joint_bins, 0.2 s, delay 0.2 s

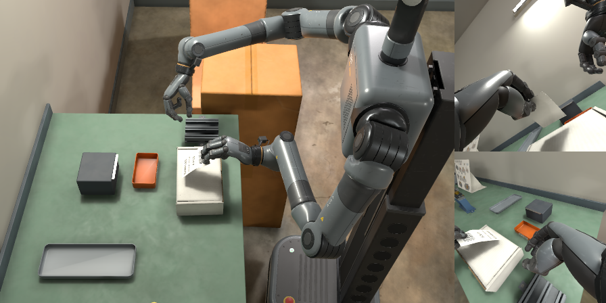R joints 40 47 -42 81 95 -60 7, 601 -144 149, -44 46 -77, 85 48 -19, 16, tips 16 31 124, 25 63 124, 6 63 124, -13 40 66. L joints 14 25 -67 110 103 83 -91, 499 22 162, 87 17 -47, -46 -8 -88, 0, tips 17 -43 122, 24 -55 124, 6 -57 124, -13 -51 120. Torso joints 811. Base. Camera 346 978 1332, 6 -64 -77, -99 -13 3

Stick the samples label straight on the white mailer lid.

128 128 128 130 127 129 130 43 128 128 128 128 128 128 128 128 128 128 128 128 128 124 129 119 126 129 137 0 128 129 129 128 128 128 128 128 128 128 128 128 128 128 128 128
